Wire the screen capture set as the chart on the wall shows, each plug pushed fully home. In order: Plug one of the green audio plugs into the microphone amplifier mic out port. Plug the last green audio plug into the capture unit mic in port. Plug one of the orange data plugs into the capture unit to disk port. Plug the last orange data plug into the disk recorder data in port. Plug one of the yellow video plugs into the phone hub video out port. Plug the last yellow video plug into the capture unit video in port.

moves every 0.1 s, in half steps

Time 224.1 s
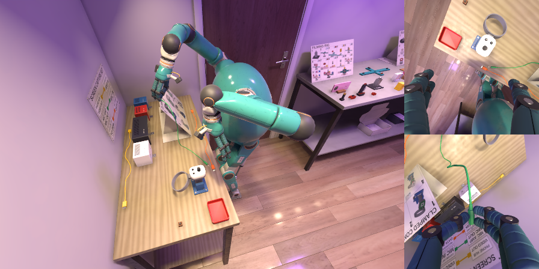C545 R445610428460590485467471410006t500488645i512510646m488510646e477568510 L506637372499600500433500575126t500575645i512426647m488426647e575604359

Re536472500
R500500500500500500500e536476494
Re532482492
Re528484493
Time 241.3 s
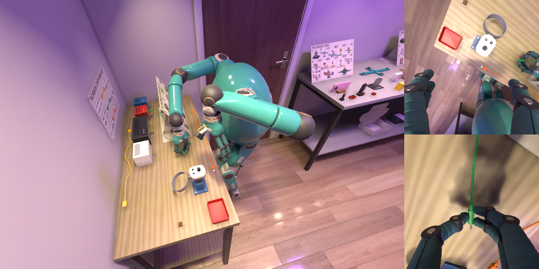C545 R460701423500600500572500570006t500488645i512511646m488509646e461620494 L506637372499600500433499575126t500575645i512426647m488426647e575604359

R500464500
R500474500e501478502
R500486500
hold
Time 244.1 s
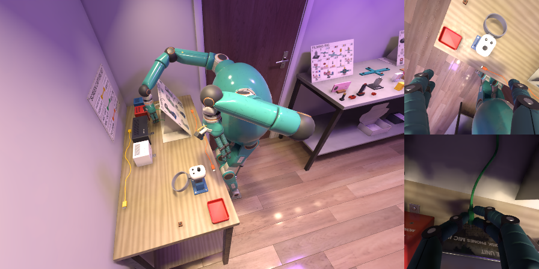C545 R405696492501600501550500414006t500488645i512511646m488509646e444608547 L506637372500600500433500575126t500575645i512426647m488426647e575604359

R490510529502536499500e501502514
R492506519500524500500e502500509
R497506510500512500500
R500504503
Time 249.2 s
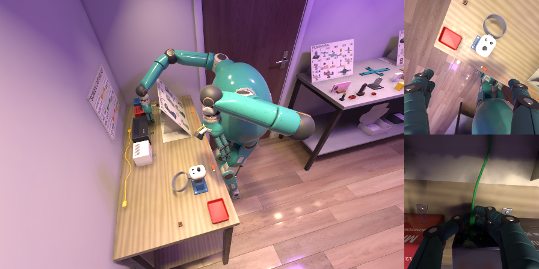C545 R398698495499600499535500406006t500489645i512512646m488512647e443611547 L506637372500600500433500575126t500575645i512426647m488426647e575604359

Rt500513494i500489496m500489496
R500500500500500500500t500515493i500488495m500488495
hold
hold
hold
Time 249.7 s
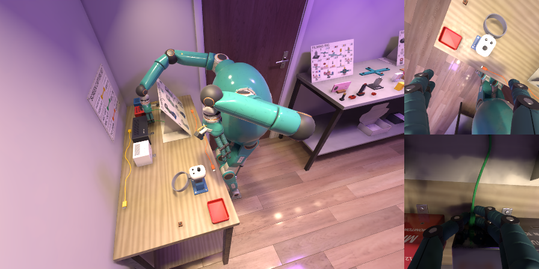C545 R397698495499600499535500406005t500489645i512512646m488512647e443611547 L506637372499600500433500575126t500575645i512426647m488426647e575604359

R500500500
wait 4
Rt500512494i500490496m500490496
Rt500503497i500497498m500497498
Rt500494500i500504500m500504500
Rt500492500i500506500m500506500
Rt500492501i500507500m500506500
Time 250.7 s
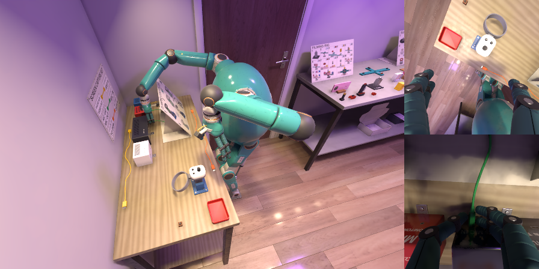C545 R398699495499600499535500406016t500483645i512516646m488516647e443611547 L506637372499600500433500575126t500575645i512426647m488426647e575604359

Rt500496500i500504500
Rt500499500m500501500
hold
R503494500
R506486501
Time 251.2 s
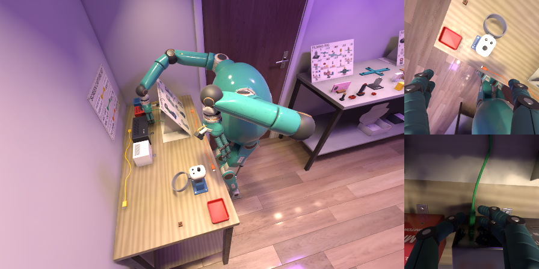C545 R398698495499600499535500406021t500481645i512518646m488518646e444611547 L506637372499600500433500575126t500575645i512426647m488426647e575604359

R507472502502500499500
R508458501t500499500i500501500m500502500
R513460487500502500500t500496500i500504500m500504500
R519476467500504500500
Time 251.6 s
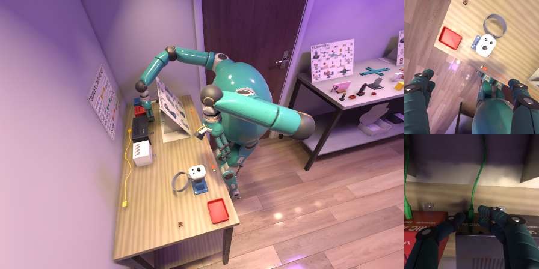C545 R400691495499600500534500406023t500479645i512520646m488519646e445606549 L506637372499600500433500575126t500575645i512426647m488426647e575604359

R528490442502504499500e502490458
R532492418502504499500e503492436
R532494403500496500500e505502427
R531496398500484500500e507512423
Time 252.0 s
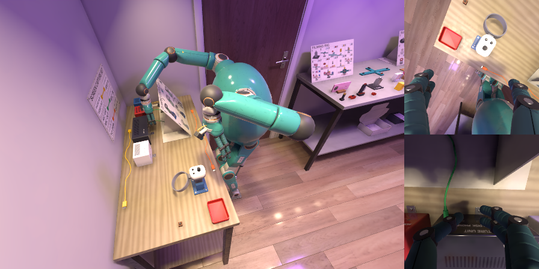C545 R406689479500600500533500406028t500477645i512522646m488522647e445605537 L506637372500600500433500575126t500575645i512426647m488426647e575604359

R529496398500480500500e510518420
R527502399499480498500e512524416
R526500398500480500500e521526414
R527498399498482501500e526530410
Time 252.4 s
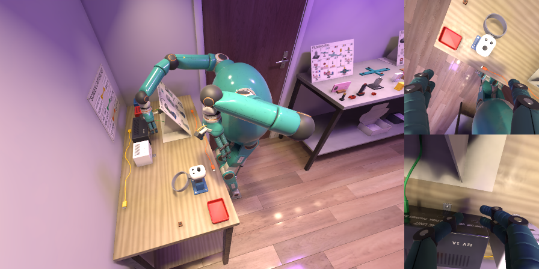C545 R412688457500600500547500412028t500477645i512522646m488522647e448610518 L506637372500600500433500575126t500575645i512426647m488426647e575604359

R532500403498482501500e533532413
R541502404500482500500e541532414
R555504415500476500500e539522428
R571504428498468501500e531504452
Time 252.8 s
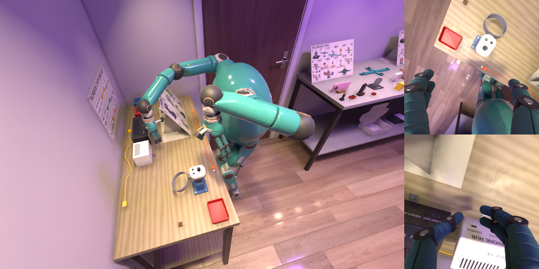C545 R421689436501600501560500420028t500477645i512522646m488522647e456617500 L506637371500600500433500575126t500575645i512426647m488426647e575604359

R585502450498460501500e519482479
R598510473500454500500e506474498
R599506490498452501500e499466511
R604506502499454498500e498464514
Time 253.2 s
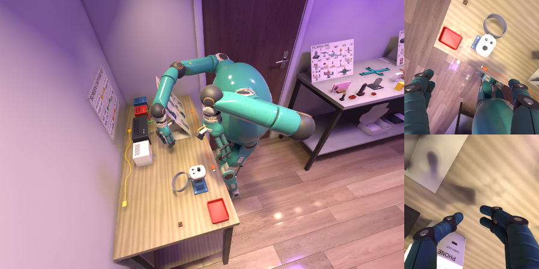C545 R440690429499600500582501443028t500477645i512522646m488522647e459611498 L506637372499600500433500575126t500575645i512426647m488426647e575604359

R606506508499456498500e502466512
R606510510500458500500e504474505
R606508510500458500500e509478498
R606510510500458497500e511484491
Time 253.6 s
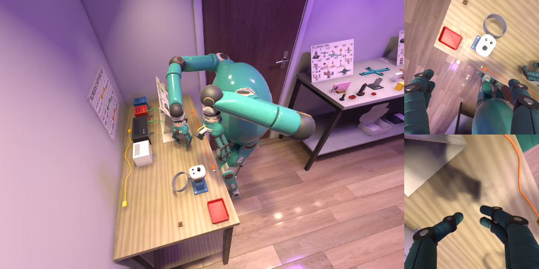C545 R463692430499600500596501472028t500477645i512522646m488522647e460605499 L506637372500600500433500575126t500575645i512426647m488426647e575604359

R600506510500460497500e514486486
R592508509502462499500e516490482
R577506507500468500500e518492483
R563506506499474498500e514496486
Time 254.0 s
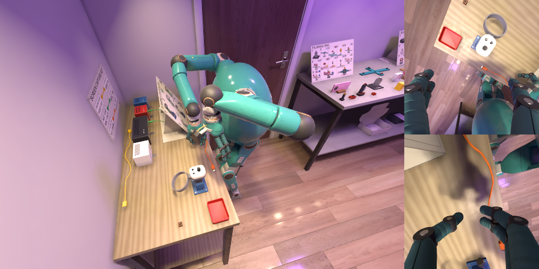C545 R483694432499600500600501500028t500477645i512522646m488522647e463602496 L506637372500600500433500575126t500575645i512426647m488426647e575604359

R541502503499484498500
R520504502502492499500
hold
hold
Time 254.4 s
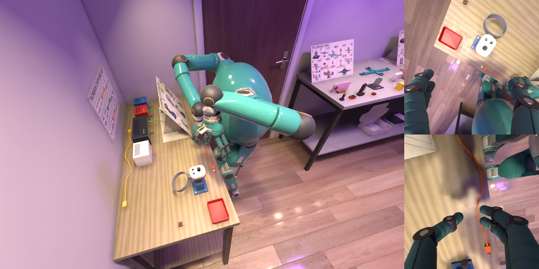C545 R488694432500600500600500508028t500477645i512522646m488522647e465602494 L506637372500600500433500575126t500575645i512426647m488426647e575604359

hold
B501502505
B504509517
R499500498 B508518532
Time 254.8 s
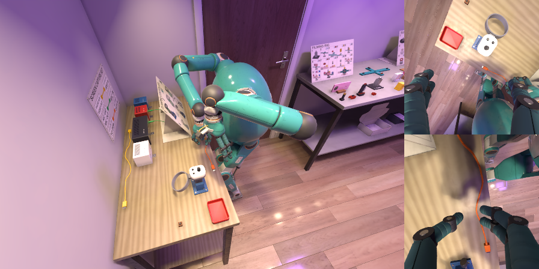C545 R489694431500600500600500510028t500477645i512522646m488522647e464602491 L508637370499600500432500573126t500575645i512426647m488426647e577604358

B511525545
B512529554
B512531557
B512529553
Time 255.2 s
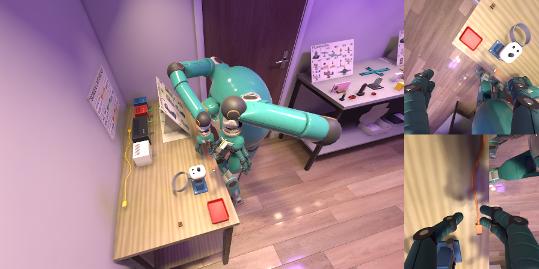C545 R496694410500600500597500524028t500477645i512522646m488522647e462602467 L523637353499600500422500562126t500575645i512426647m488426647e594604353

B510523544
B507516531
B503508515
hold
